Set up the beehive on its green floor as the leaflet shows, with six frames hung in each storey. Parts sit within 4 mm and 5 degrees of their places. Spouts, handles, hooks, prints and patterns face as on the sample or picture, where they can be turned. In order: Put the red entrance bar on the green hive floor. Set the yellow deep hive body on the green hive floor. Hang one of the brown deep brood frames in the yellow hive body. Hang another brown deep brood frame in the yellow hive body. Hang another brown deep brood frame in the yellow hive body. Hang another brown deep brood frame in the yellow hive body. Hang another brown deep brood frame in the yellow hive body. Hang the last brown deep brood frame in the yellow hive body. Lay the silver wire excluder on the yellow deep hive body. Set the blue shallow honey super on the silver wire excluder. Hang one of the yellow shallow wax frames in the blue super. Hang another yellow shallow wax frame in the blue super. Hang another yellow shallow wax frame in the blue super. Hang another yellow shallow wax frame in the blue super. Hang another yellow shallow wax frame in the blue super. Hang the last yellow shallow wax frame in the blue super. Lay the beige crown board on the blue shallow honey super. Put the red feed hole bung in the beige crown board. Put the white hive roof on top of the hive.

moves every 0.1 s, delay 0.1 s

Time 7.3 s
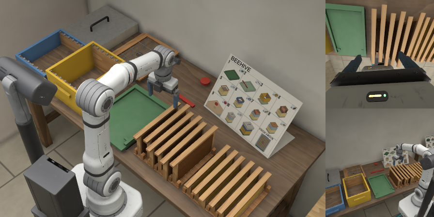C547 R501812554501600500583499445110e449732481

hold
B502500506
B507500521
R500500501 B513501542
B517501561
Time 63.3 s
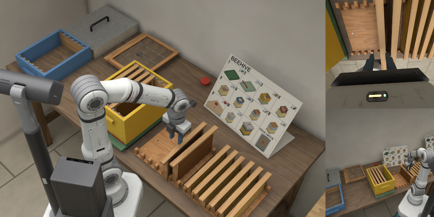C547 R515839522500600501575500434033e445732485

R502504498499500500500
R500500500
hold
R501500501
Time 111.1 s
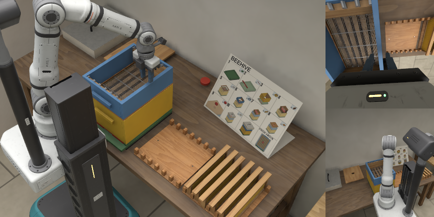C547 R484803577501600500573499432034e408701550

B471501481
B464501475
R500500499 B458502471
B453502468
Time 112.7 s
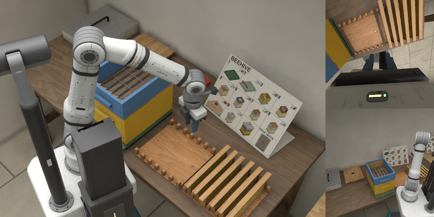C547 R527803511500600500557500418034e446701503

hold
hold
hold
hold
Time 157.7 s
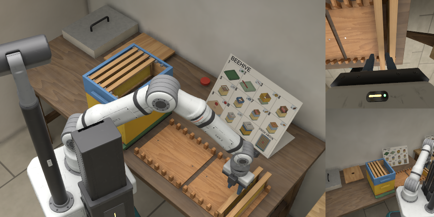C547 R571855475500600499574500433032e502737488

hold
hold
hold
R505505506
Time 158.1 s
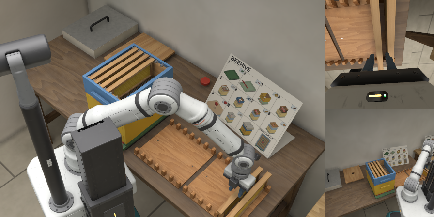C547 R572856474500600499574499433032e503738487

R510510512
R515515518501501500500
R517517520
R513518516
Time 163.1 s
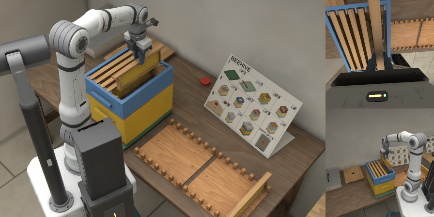C547 R474786587501600499574499433021e430699511

R497501504
R500500501
hold
R500501500
R500509500
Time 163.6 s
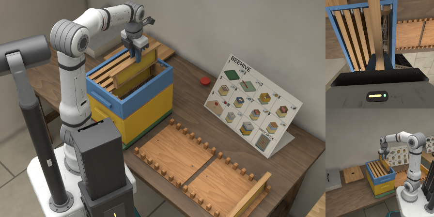C547 R473787588500600500574500433021e430699511

R501520500
R501534500
R501542500
R500544500
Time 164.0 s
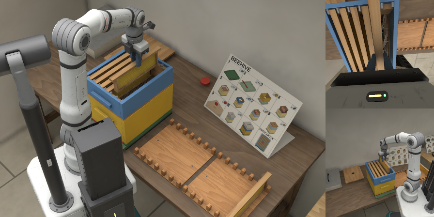C547 R473797588500600500574500433021e433700516

R500539500500501499500
R500530500
R500520500
R500510500
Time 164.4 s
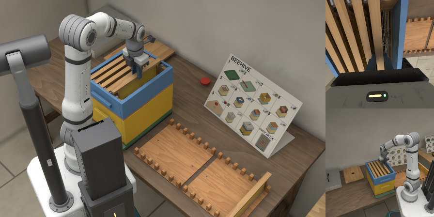C547 R473812589501600500573499432021e436702522

R500505499500500500510
R500501500500500500504
R500500500
hold
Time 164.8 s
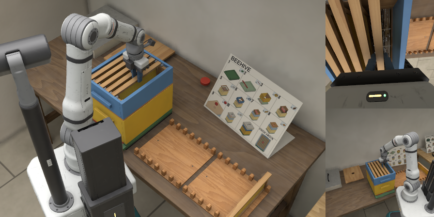C547 R473814589501600500573499432031e436702522

hold
hold
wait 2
R501488499
R503478496500500500507
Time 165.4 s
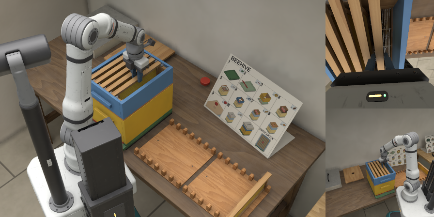C547 R473814589501600500573499432025e436701522

R514476484
R526482470
R535490460
R538496456
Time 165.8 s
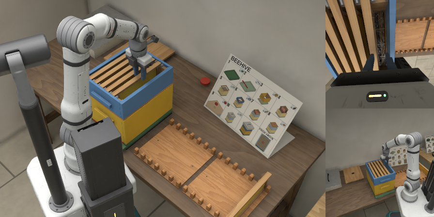C547 R480805580501600500573499432032e434700514

R539504456
R539511456
R538516457
R537519457
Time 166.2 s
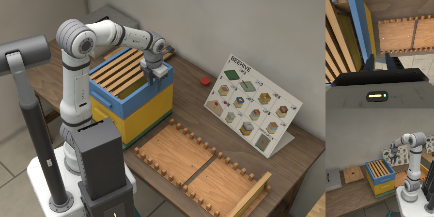C547 R496807563500600500573500432032e437700511

R536521457
R537521458
R537521458
R537521458
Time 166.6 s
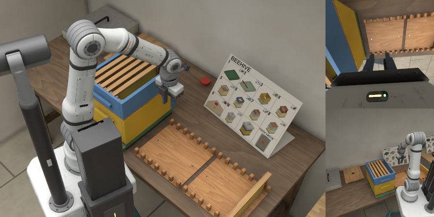C547 R511815545500600500573500432032e446702512

R537522458
R537522458
R537521458
R537521458
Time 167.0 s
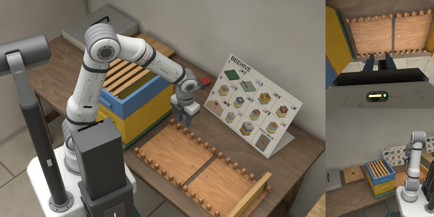C547 R526824528500600500574500432032e460705510

R537521458
R537522458
R538522458
R538522458
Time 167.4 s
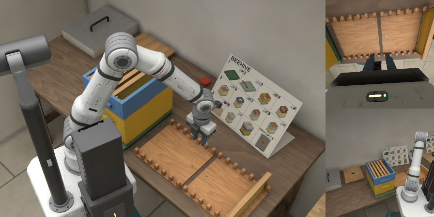C547 R541832511500600500573500432032e475712505

R537521458
R537521458
R537521458
R537522458
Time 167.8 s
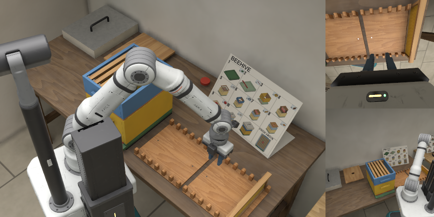C547 R556840494500600500574500432032e489722497

R537521459
R536521459
R535520460
R532520463
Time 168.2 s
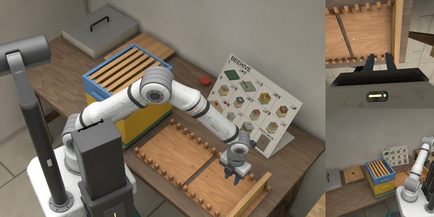C547 R571849477500600500573500432032e501735488

R523519474
R513518486
R505511495
hold
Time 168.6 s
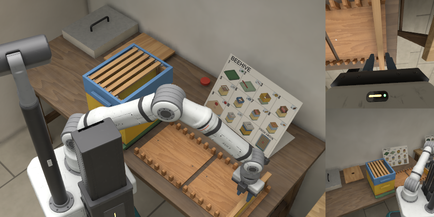C547 R579856468500600500573500432032e506743484

hold
hold
R505503506
R510507512
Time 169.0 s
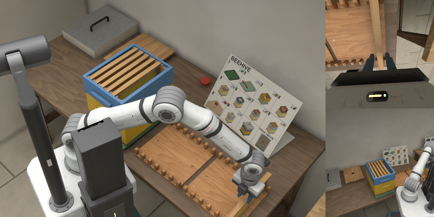C547 R580857468500600499573499432032e507744484

R516513519
R518515521500499500500
R513516516
R507514508
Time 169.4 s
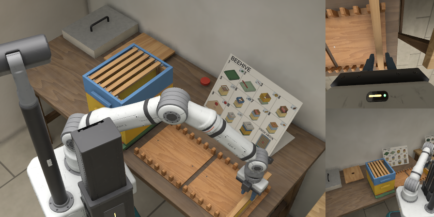C547 R586862475500600499574499433032e512751488

R502509502
hold
hold
R499499500501500500468
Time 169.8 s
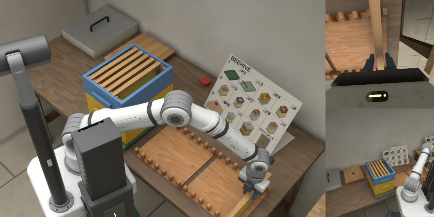C547 R587865476500600499574499433032e513752488

hold
R500500500
hold
R500498500
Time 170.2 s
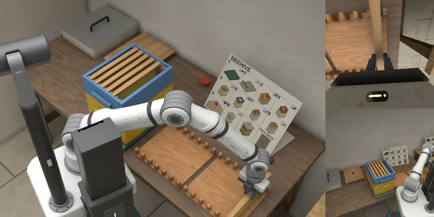C547 R587865476500600500574500433021e513752488

R500489500
R500477500
R499462501
R498451502
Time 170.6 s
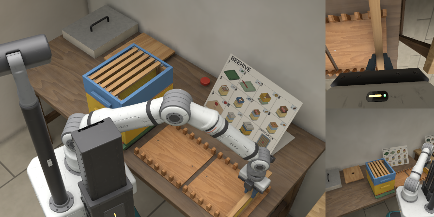C547 R587859476500600500574500433021e510748488

R493446508
R486449515
R477457524
R469465530
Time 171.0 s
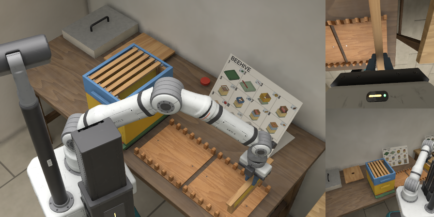C547 R583838480501600500574500433021e500734492

R464472535
R463476538
R462479538
R462479538
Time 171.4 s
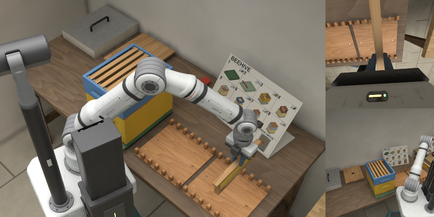C547 R568827495501600500574499433021e487720499

R462479538
R462479538
R462479538
R462478538
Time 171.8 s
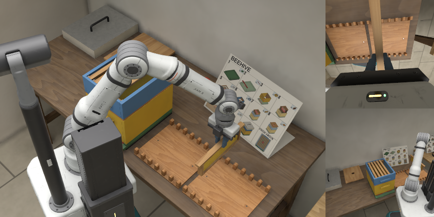C547 R553819510501600500574499433021e472711505

R462478538
R462479538
R462479538
R463479539
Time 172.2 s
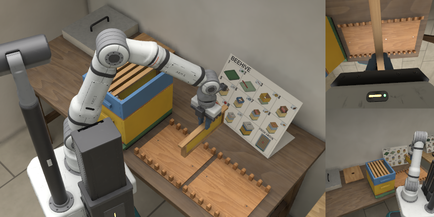C547 R537810525501600500574499433021e457704509

R463479539
R462479538
R462478538
R462478538
